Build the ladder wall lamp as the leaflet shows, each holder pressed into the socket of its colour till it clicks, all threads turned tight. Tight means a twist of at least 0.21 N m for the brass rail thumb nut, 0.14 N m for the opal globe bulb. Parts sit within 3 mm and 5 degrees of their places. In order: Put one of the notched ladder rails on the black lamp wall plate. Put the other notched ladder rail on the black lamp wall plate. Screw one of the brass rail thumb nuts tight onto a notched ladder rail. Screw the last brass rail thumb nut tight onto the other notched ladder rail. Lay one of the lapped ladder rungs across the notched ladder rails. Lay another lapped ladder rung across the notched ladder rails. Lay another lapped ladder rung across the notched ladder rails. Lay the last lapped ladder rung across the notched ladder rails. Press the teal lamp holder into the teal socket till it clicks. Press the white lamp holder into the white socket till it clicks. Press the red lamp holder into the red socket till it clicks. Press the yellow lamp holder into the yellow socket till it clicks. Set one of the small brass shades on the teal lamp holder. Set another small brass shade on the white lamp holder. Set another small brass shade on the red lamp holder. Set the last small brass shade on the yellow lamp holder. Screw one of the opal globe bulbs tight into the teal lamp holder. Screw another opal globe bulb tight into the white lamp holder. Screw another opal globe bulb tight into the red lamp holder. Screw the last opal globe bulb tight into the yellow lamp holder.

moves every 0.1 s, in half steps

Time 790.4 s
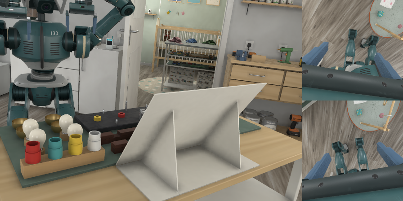C517 R361542552500600499406500466110e288500569 L420533599500600501406500465110e465497656

hold
B502501501
B508505504
B517510507
B525515510
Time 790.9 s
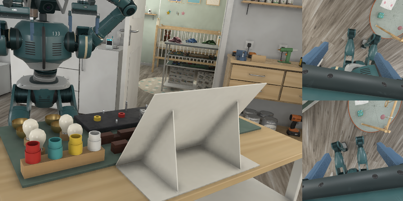C517 R366542549500600499407500465110e292500566 L425533597500600500407501464110e468497655

B532519514
B539523517
B545526519
B550529521
B555533524
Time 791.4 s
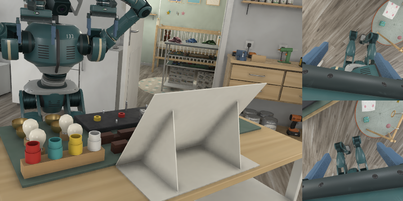C517 R395542533500600499409500458110e318500546 L450533585500600501410501457110e488497646

B557535525
B558536525
B558535525
B558535525
B556533524
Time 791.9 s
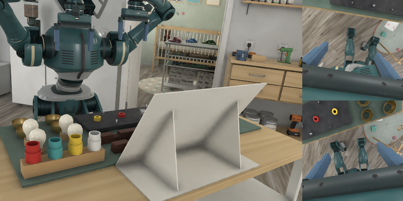C517 R437542515500600500414500449110e358500521 L487533572500600501414500449110e517497637

B553532523
B549530522
B544527520
B538522517
B532518513
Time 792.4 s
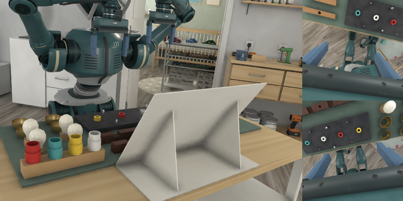C517 R470542504500600500418500443110e393500503 L515534565500600501418500443110e542497632

B524514510
B516510507
B507504503
hold
hold
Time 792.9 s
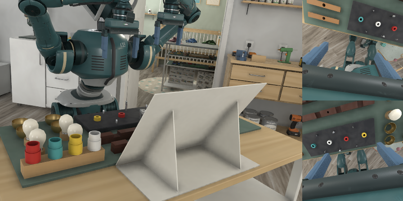C517 R477542502500600500419500442110e403500499 L521533563500600501419500441110e549497630

hold
hold
hold
hold
R500494500e500494500 L500494500e500494500
R500480500e500480500 L500480500e500480500
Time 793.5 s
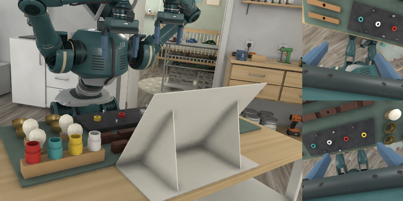C517 R477541502500600500419500442110e403500499 L521532563500600501419500441110e549497630

R500462500e500464500 L500462500e500464500
R500452500e501456502 L500452500e499456498
R500448500e501454502 L500448500e499454498
R500452500e501456502 L500452500e499456498
R500460500e500458500 L500460500e500458500
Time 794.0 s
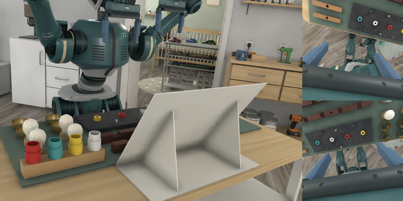C517 R477527502500600500419500442110e403489499 L521519563500600501419500441110e549485630

R500478500e498468497 L500478500e502466503
L500492500
hold
hold
hold
hold
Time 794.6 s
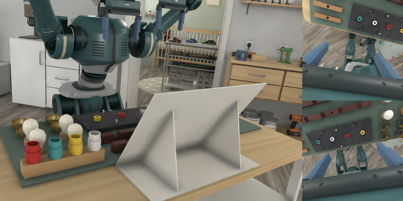C517 R477526502500600500419500442110e403485499 L521517563500600501419500441110e549481630

E493507
E473527
E449551
E436564
E444555
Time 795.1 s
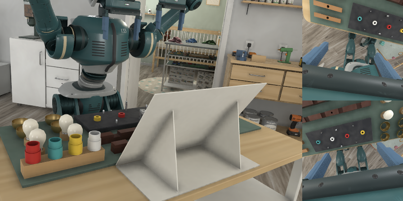C517 R477526502500600500419500442110e403485499 L521517563500600501419500441110e549481630

hold
hold
hold
hold
hold
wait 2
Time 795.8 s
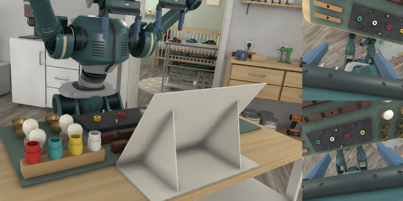C517 R477526502500600500419500442110e403485499 L521517563500600501419500441110e549481630

R512498497500518500460 L512496497500480500460
R529498494500536500460 L526494491500458500460
R544512490500552500460 L540504489500442500460
R552530486500566500460e545492513 L545516488500430500460
R556540483500572500460e550494513 L549524486500424500460e513512502
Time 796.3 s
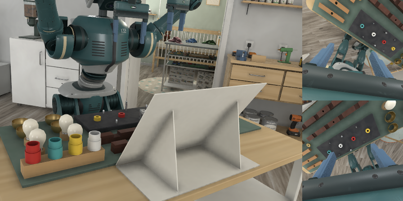C517 R485529500500600500403500476079e411483501 L529518561500600501450501414081e549481631

R556542486500572500467e551500512 L549528486500424500460e522522496
R556548486500570500500e552506510 L549532486500424500500e521522498
R555554485498570499500e553510508 L549534486498422499500e516518499
R554564487498570499500e553516506 L549532486498422499500e518522498
R552576486500568500500e554522504 L549532486500422500500
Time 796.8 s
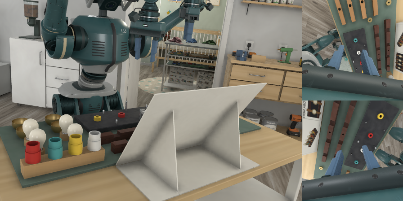C517 R500543496500600499409500541046e426485503 L542527558500600500520500402041e554487630

R546586487500560500500e550526502 L549534486500422500500e513514495
R537590490498550499500e543530499 L546534486500424500500e516520494
R530596492500540497500e538534495 L548534488500424500500
R525598493500530500500e532548483 L549532486500424500500
R518598496500522500500e526554477 L549532486498424499500e514520490
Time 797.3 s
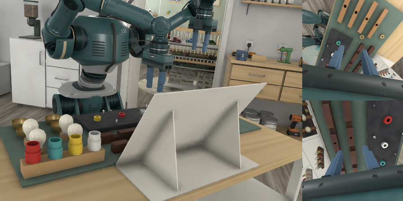C517 R510568493499600500436500577046e438495502 L556536554499600501580501441041e557490628

R512598497498516499500e522552479 L548536485500424497500e518524488
R510600497498510499500e517558476 L549544486500422500500e519528487
R506594499501506498500e515558479 L549552486500422500500e519530487
R503576500501504498500 L548568488500424500500e523540489
R500552500 L545582488500428500500e523542489
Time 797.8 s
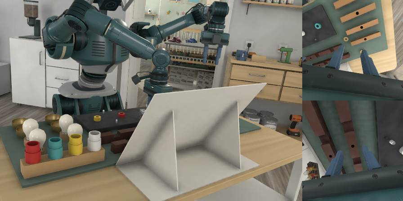C517 R513593493500600500443500582046e443509497 L569550550500600501600500508041e563499625

R500526500 L540596489500438500500e524550490
L531604490500450500500e521548491
L523604492498464499500e520548492
L518606496498474499500e519552494
L511608498498484499500
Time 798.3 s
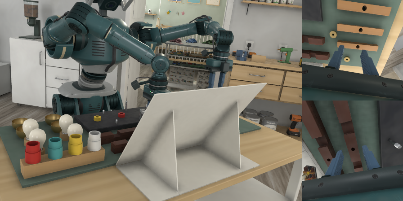C517 R512596493500600500443500582046e443511496 L577577548500600501587500549041e569512622

L507604497500490500500
L504582498
L501556498
L500530500498500499500
hold
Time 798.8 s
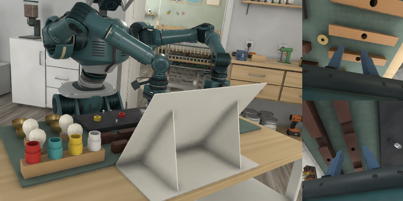C517 R513596493500600500443500582046e443511496 L578597548500600501585500553041e570520619

hold
hold
R500522500
R500542500e506530492
R499546502e504538488
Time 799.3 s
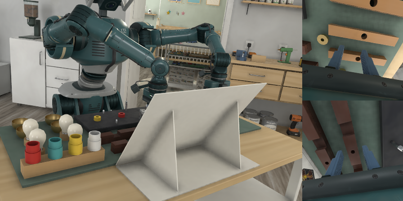C517 R512601493500600500443500582046e444514496 L577597548500600500585500553041e570520619

R500538500500498500500e501532491
R500522500e501518496
hold
hold
R500500500500500500460
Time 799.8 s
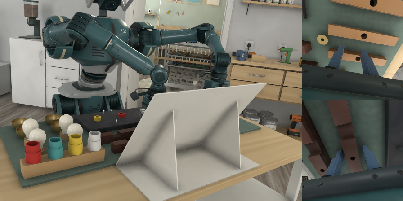C517 R512606493500600500442500582046e444518494 L577597548500600500585500553041e570520619

R500500500500500500460
R500500500500500500460
hold
hold
hold
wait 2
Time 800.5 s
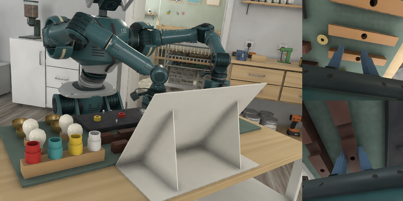C517 R512606493500600500442500582026e444518494 L578597548500600500585500553041e570520619

R497472505
R490444515
R477430535
R464430553
R455440566
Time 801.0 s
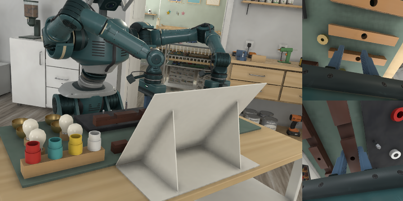C517 R507591502501600500443501582026e439508495 L578597548500600500585500553041e570520619

R448452573
R446462579e470444515
R446470579
R445476581
R444484583
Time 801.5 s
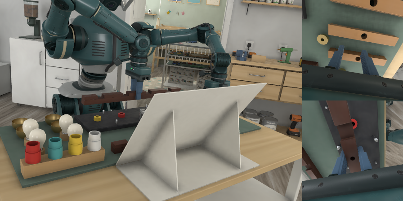C517 R492583523501600500443501582026e430493498 L578597548500600500585500553041e570520619

R448502576
R455520566e507478522
R471534541500500500500e517492517
R490536515
R499524502
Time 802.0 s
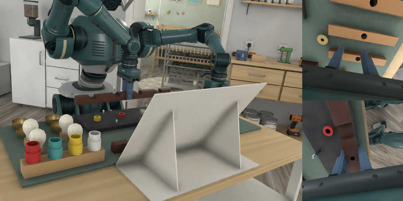C517 R484589535501600500443500582026e432490502 L577597548500600500585500553041e570520619

hold
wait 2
R500500500
R499502502
R499508502
R500512500
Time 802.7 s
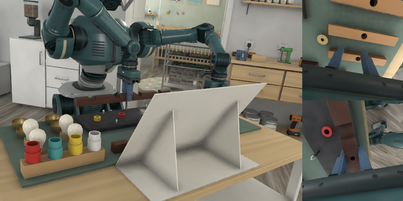C517 R484591535501600500443500582026e433490502 L577597548500600500585500553041e570520619

R500516500
R502520501
R500522500
R500522500
R500522500
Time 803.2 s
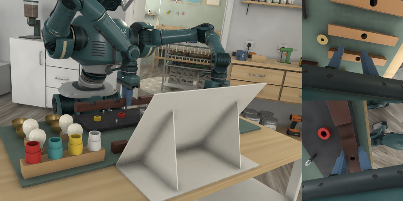C517 R484596535501600500443500582026e436493502 L578597548500600500585500553041e570520619

R500522500
R500522500
R500520500
R500512500
hold
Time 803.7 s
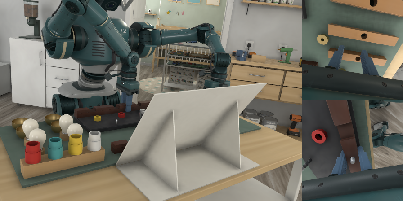C517 R484602535501600500442500582026e439496502 L578597548500600500585500553041e570520619

hold
R500502500500500500512
hold
hold
hold
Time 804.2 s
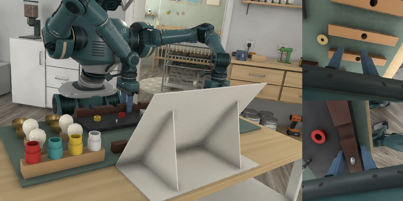C517 R484602535501600500442500582038e439496502 L578597548500600500585500553041e570520619

R500486500
R500462500
R503436495
R512414487
R525414469e461478497
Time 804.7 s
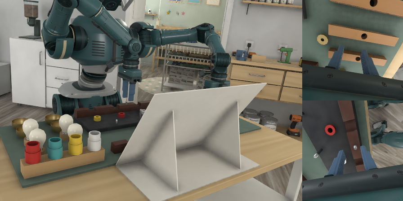C517 R486586533501600500443501582038e432491501 L577597548500600500585500553041e570520619

R541432446e477494494
R557458427500500503508e498514489
R563482419e517528487
R565500416500500500500 L500500500
R566510414
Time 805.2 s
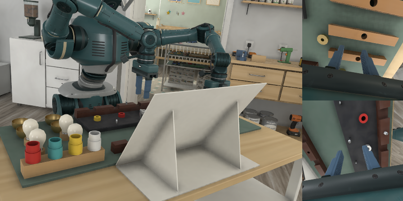C517 R501579512500600500443500582046e432495498 L577597548500600500585500553041e570520619

R566516414
R568518416
R568522416
R565526416
R561536421
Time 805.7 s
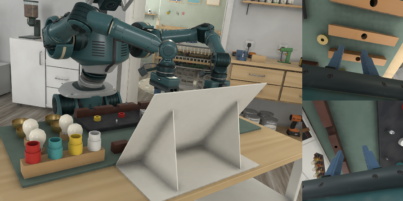C517 R519585489500600500443499582046e445510497 L577597548500600500585500553041e570520619

R557548430
R542556449
R520554475
R509538491
R504516498
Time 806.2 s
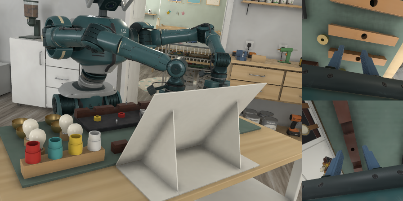C517 R526596480500600500443500582046e455526502 L577597548500600500585500553041e570520619

hold
R499502502
hold
R500500500
R501510498
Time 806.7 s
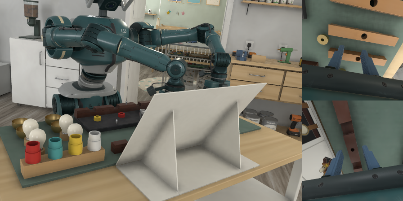C517 R526597480500600499443501582046e455526501 L577597548500600500585500553041e570520619

R502530501
R502544501
R500542500
R500530500
hold
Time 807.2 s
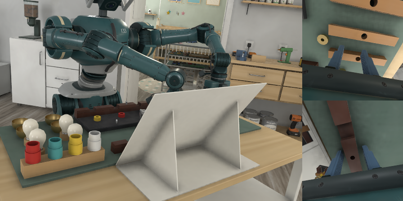C517 R526606481500600500443500582046e456532502 L577597548500600500585500553041e570520619

hold
hold
R498500499500502500460
R500500500500502500460
R500500500500500500460
R500500500500500500465
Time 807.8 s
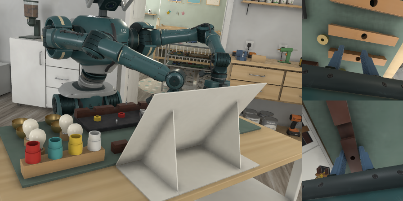C517 R526606481500600499443500582026e456532502 L577597548500600500585500553041e570520619

hold
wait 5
R498500499
Re499492502
R498500499500500500500
hold
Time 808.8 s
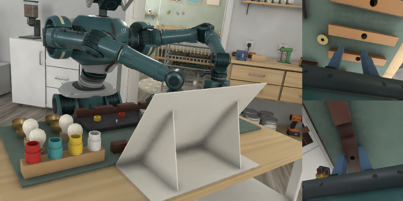C517 R526606480500600500443500582026e456531502 L577597548500600500585500553041e570519619

hold
R494478508
R484454518
R470438535
R456438555
